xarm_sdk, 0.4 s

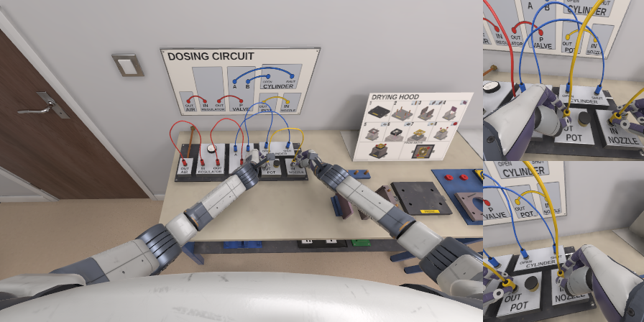R 599 -224 67, 31 58 -76, 90 -43 4, 0, tips 16 38 124, 16 61 125, 7 45 63, -10 43 56, -22 41 51. L 598 -103 67, 26 -60 -76, -94 -34 -5, 1, tips 16 -37 123, 16 -59 126, 7 -45 63, -10 -43 56, -22 -41 51. Base. Head 0 55. Camera 118 2 755, 58 0 -82, 0 -100 0
right.set_servo_cartesian([598.7, -223.8, 67.2, 177.1, -40.8, 66.6])
right.set_gripper_position(0)
right.move_thumb(16.0, 38.3, 123.6)
right.move_index(16.0, 61.0, 125.3)
right.move_middle(6.8, 45.4, 62.5)
right.move_ring(-10.3, 43.0, 56.3)
right.move_little(-22.2, 41.5, 51.1)
left.set_servo_cartesian([598.5, -102.9, 67.2, -176.3, -40.6, -72.6])
left.set_gripper_position(4)
left.move_thumb(15.7, -36.6, 123.4)
left.move_index(15.8, -59.3, 126.4)
left.move_middle(6.7, -45.0, 62.7)
left.move_ring(-9.7, -43.2, 56.1)
left.move_little(-21.8, -41.3, 51.3)
base.move(0.0, 0.0, 0.0)
head.move(0.0, 54.9)

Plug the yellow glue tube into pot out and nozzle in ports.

right.set_servo_cartesian([595.5, -223.0, 51.7, 178.2, -40.3, 66.0])
right.set_gripper_position(1)
right.move_thumb(19.4, 70.8, 106.8)
right.move_index(22.5, 26.5, 107.2)
right.move_middle(6.8, 45.4, 62.4)
right.move_ring(-10.4, 43.2, 56.0)
right.move_little(-21.8, 41.5, 51.0)
left.set_servo_cartesian([594.1, -103.5, 48.9, -177.6, -39.7, -71.8])
left.set_gripper_position(0)
left.move_thumb(19.7, -69.7, 106.7)
left.move_index(23.7, -21.8, 105.3)
left.move_middle(6.7, -45.0, 62.6)
left.move_ring(-9.8, -43.3, 55.7)
left.move_little(-21.4, -41.3, 51.9)
base.move(0.1, -0.1, 0.0)
